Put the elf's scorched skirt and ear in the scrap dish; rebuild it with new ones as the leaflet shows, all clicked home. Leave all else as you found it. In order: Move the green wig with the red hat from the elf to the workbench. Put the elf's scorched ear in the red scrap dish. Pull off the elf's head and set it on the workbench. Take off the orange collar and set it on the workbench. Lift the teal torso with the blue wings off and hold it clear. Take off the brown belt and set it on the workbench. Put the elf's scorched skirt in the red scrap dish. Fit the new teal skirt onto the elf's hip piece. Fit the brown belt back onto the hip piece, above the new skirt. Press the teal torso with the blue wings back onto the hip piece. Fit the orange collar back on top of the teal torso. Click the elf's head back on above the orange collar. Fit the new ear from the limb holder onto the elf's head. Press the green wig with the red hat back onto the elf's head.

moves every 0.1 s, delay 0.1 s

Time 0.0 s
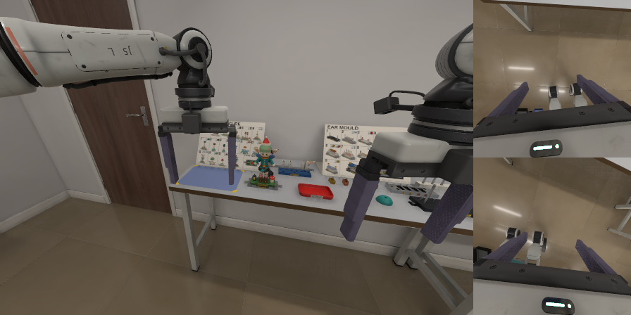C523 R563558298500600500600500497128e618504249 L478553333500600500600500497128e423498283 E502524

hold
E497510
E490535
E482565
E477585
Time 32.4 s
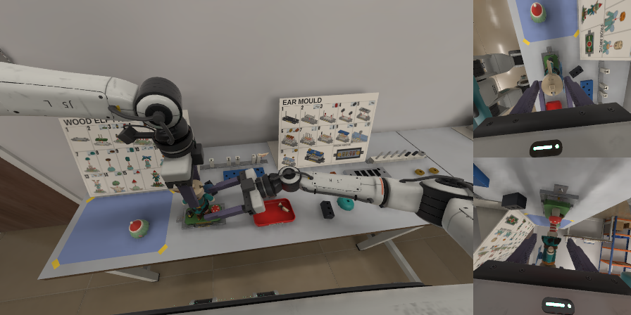C548 R472618306407534487513499401080e600572286 L469598306500600500487500599070e400514283 E495548

R492503499
hold
hold
R500500500
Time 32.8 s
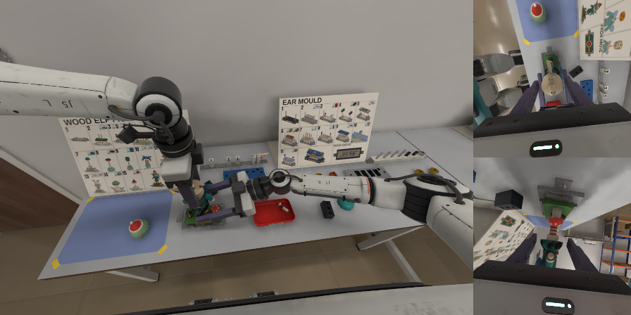C548 R467620306407534488513500401080e596573288 L469598306500600500487500599070e400514283 E495548

hold
L499500500
R500500501 L499499500
R500500501500500500460 L499499500500500500460
R500500501500500500460 L500499500500500500460
R500500500500500500460 L500500500500500500460
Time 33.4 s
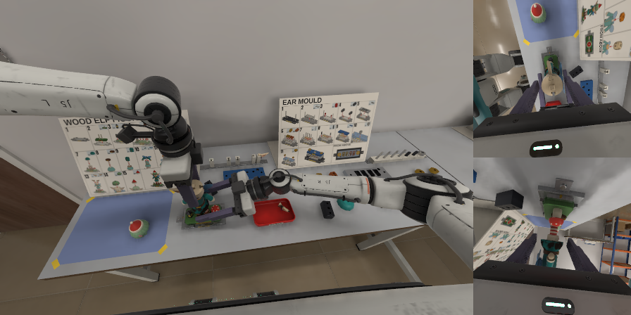C548 R467620306407534488513500401080e596573288 L469598306500600500487500599070e399514283 E495548

L500500500
hold
R500501500500500500460
R500501500500500500490 L500500500500500500460
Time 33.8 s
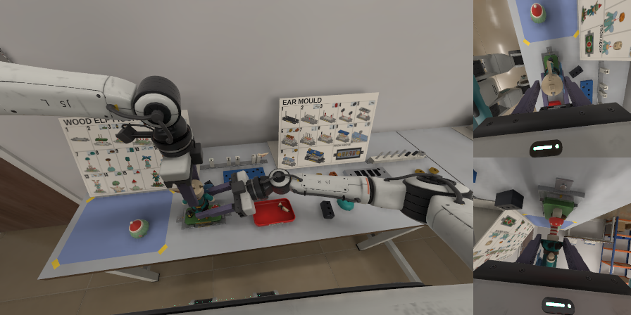C548 R467620306407534488513500401057e596573288 L469598306500600500487500599053e399514283 E495548

R500501500500500500490 L500500500500500500490
R500502500500500500490 L500500500500500500490
R500505500 L500500500500500500490
R500507500
hold
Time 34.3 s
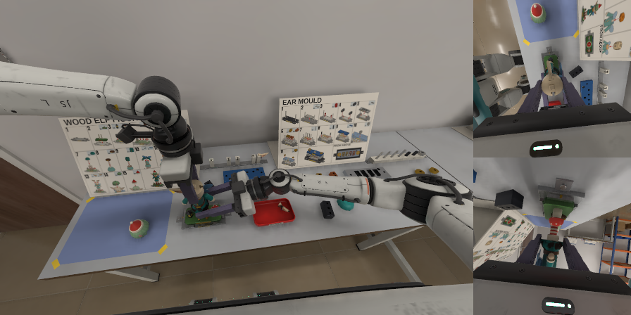C548 R467620306407534488513500401057e596574288 L469598306500600500487500599050e399514283 E495548

hold
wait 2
L500497500
L500495500
L500492500
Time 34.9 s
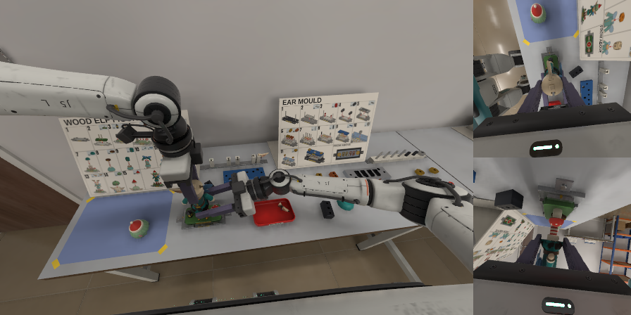C548 R467620306406533488513500401057e596575287 L469598306500600500487500599050e399514283 E495548

L500490500
L500489500
L500490500
hold
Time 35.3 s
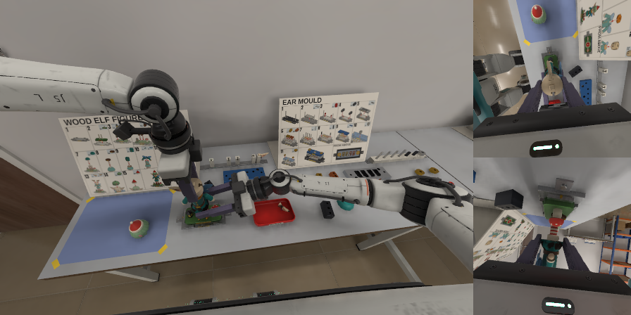C548 R467620306406533488513500401057e596575287 L469595306501600500488500599050e399513283 E495548

hold
hold
hold
R500505500 L496489500
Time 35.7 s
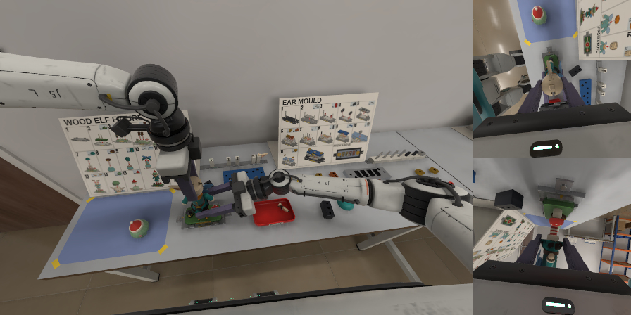C548 R467620306406533488513500401057e596575287 L469594306500600500487500599050e399512283 E495548

R500504500500500498524 L489480498
R500503500 L474483495
L459492492
L450497491
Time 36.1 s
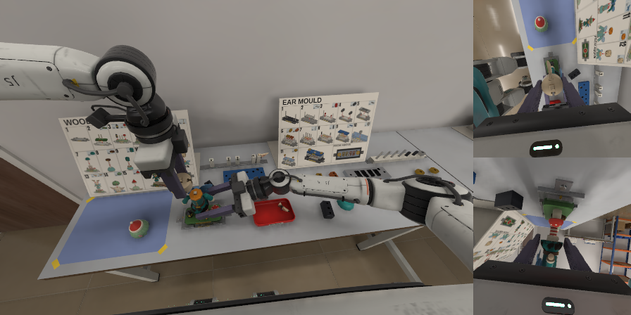C548 R467621306407534488513499401073e596574287 L461588304501600500488500599050e393510278 E495548

L448499490e463507463
L449500490
R502499500 L449500490
R511496502 L448500490
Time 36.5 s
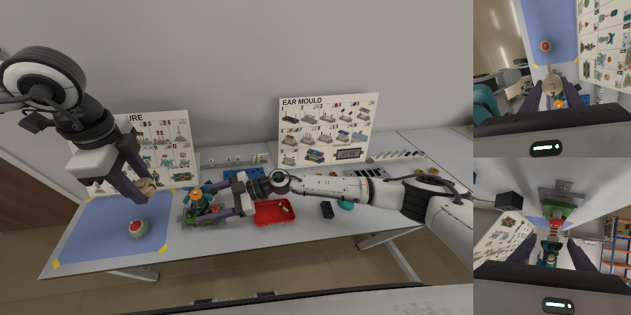C548 R467621306407534488513500401081e596574288 L439587300501600500487500599050e377515261 E495548

R523492503 L448501491
R535487504 L449504491
R541483504501499500500 L450509491
R534483503503496498500 L452517491
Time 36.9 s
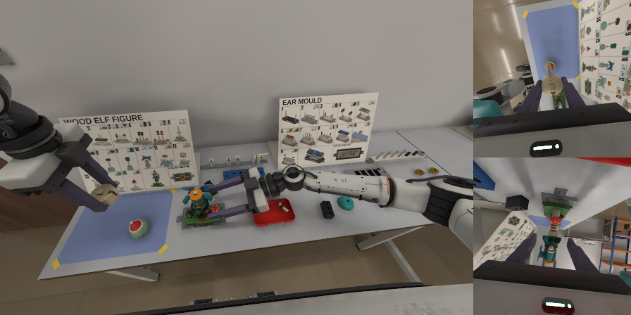C548 R479616307407535488513500401081e604571284 L416589296501600500487500599050e366523242 E495548

R522484501505493496500 L455525492
R513486500508489494500 L461534493
R509488499510487493500 L469540495
R506489499510487492500 L478546496
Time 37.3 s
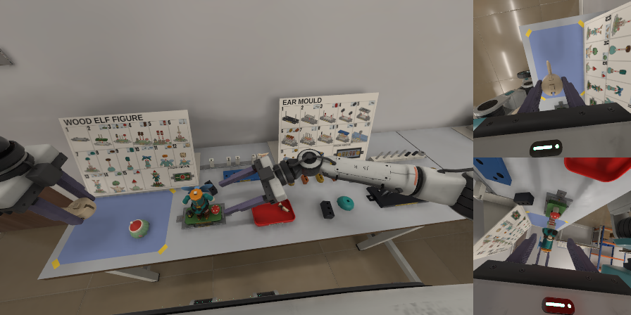C548 R488609308412542481525508404081e610563283 L398601292501600499487501599050e362532228 E495548

R505489499509487492500 L486549497
R505488499510487492500 L493551499
R506488499510487492500 L497550500e500502510
R506488499510487492500 L499544500
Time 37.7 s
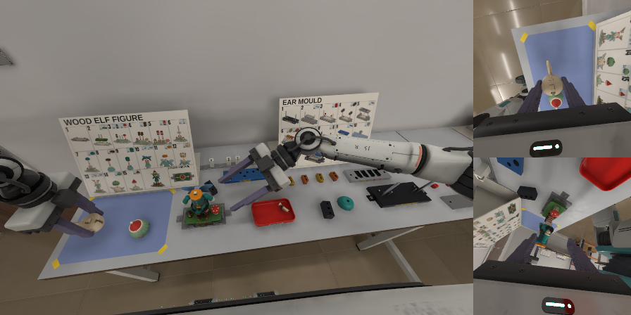C548 R491604307422556472545518412081e608555289 L393623291500600499487501599050e362535225 E495548

R505488499510487492500 L500536500
R504489499509488492500 L501527500
R503489500509488492500 L501517501501500500510
R502490500510487492500 L501508500501500500509
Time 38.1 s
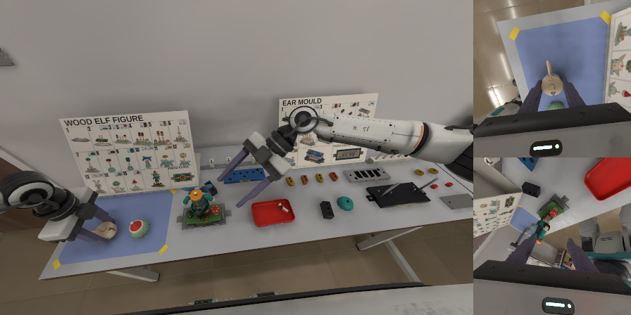C548 R493600307435569468563524426081e603547294 L393638291500600500487500599050e362537231 E495548

R500491500510487493500e483479513
R499492499510487493500e482481512
R498493499510487492492e482483511 L500500500
R495493500510488492500
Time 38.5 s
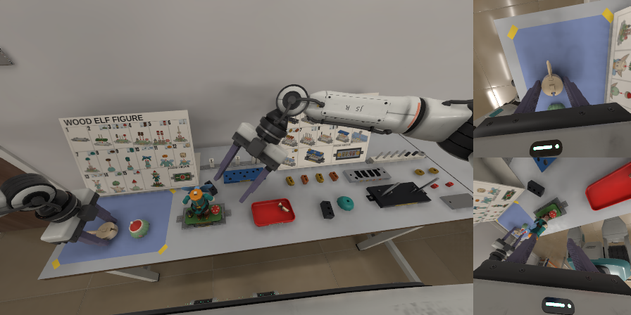C548 R493596307450581468579526444081e597539299 L393639291500600500487500599059e362538231 E495548

R492493500510488492484
R489493499510487492500
R487495499510487492493
R484497499510487492500
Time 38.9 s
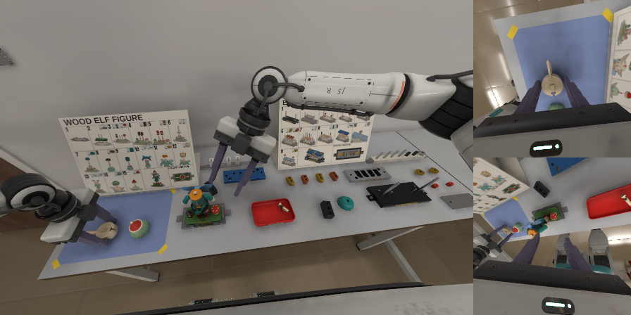C548 R489593306467590473591523464057e585531304 L393639291500600500487500599059e362538231 E495548

R482499499510488492500
R480500499510488493500
R480499499510487493500
R481499500510487492500
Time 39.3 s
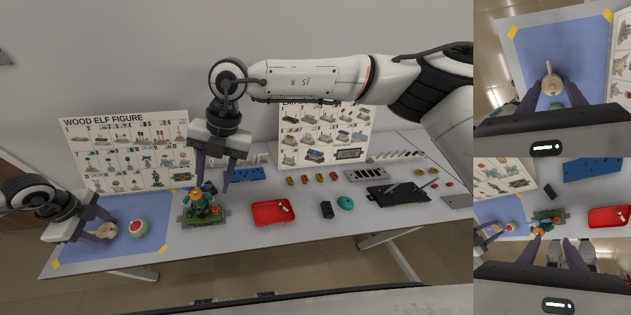C548 R481592306482597482598515485058e570525307 L393639291500600500487500599059e362538231 E495548

R480499500510488492500
R481500500510488493500
R483503500510488493500
R487513500507491495500
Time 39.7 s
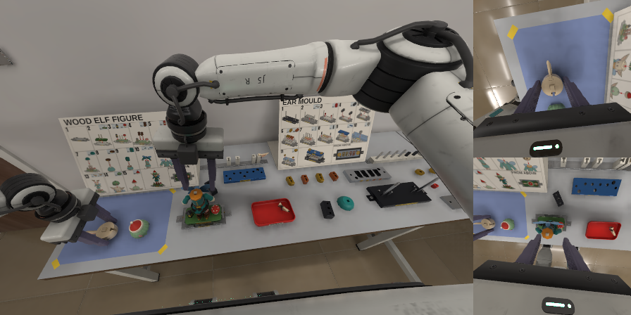C548 R473592306496600495600504506058e552520307 L393639291500600500487500599059e362538231 E495548

R490523500504495497500
R495525500
R499519500
R500510500
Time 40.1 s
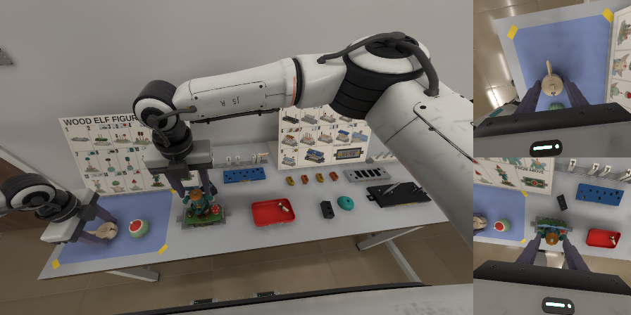C548 R469601306501600500599499512058e543522306 L393639291500600500487500599059e362537231 E495548

hold
R500501500
hold
hold
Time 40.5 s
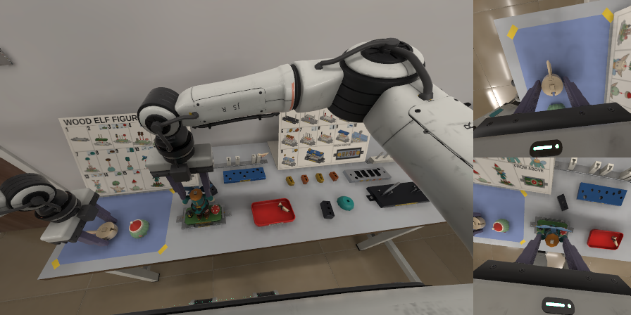C548 R469603306500600500599500512058e543523306 L393639291500600500487500599059e362538231 E495548

hold
R501499500500500500460
R501499500500500500460
R500500500500500500460
R500500500
R500500500500500500460
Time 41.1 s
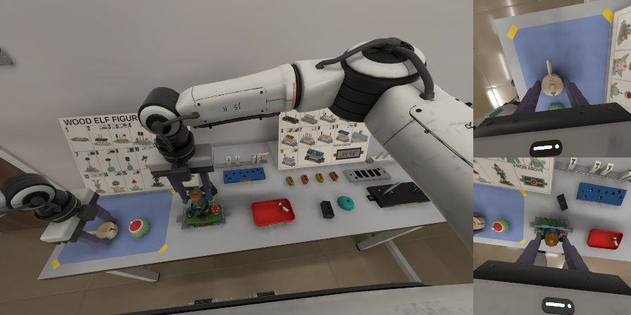C548 R469602306500600500599500512045e543523306 L393639291500600500487500599059e362538231 E495548

R501500500500500500490
R501500500500500500490
R501500500500500500490
hold
hold
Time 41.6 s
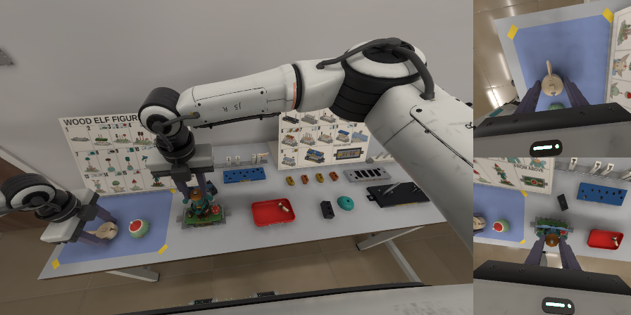C548 R469602306500600500599500512037e544523306 L393639291500600500487500599059e362538231 E495548

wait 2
R501495500 L500489500
R501489500 L500476500
R501484500 L500463500
R502481501e502488498 L501455500
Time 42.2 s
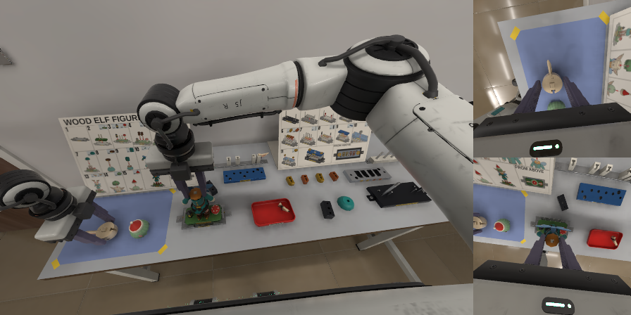C548 R469600306500600500599500512037e544522306 L393634291500600501488499599059e362537229 E495548

R509476505e510483498 L503451501
R520475509e521486500 L507450502
R534484514e533493502 L514451503499500500500
R543495519e541498502 L521454505499500500503
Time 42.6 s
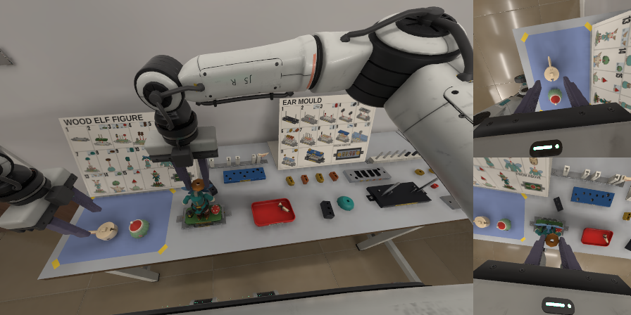C548 R474591308500600500599500512037e549516306 L394613292500600501487499599059e362535224 E495548

R547500521 L530460507
R547500521 L537467508499500500505e505482530
R547501520 L543476509e508479536
R547501520 L546483509500500500504e512479539
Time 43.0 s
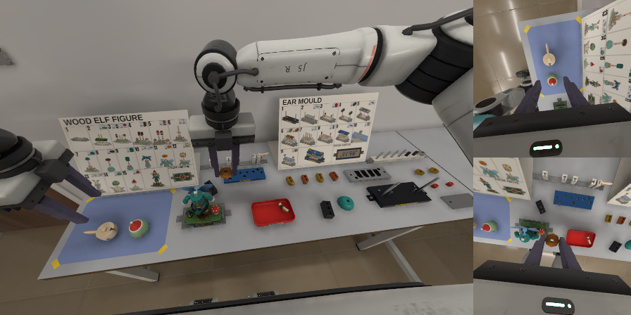C548 R493589317499600500599501513037e568516306 L406595294500600500487500599062e363530233 E495548

R546505520 L549490510
R545510520 L550495511
R542518519 L550499511
R538526517 L550499510
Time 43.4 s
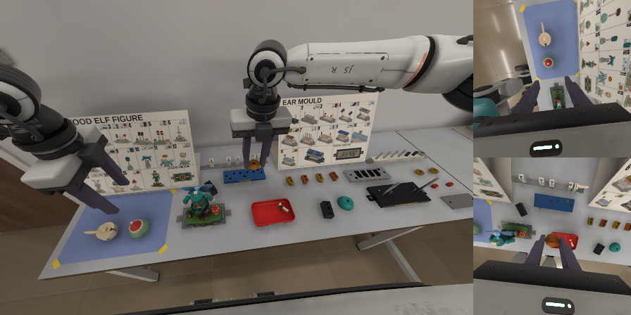C548 R513592326499600500599501513037e585519302 L427590299500600500487500599066e369522251 E495548

R531535514 L550500510e531486541
R523543510 L550500511e534487539
R514548506 L550500511e538490537
R507549504 L548502510500500499500
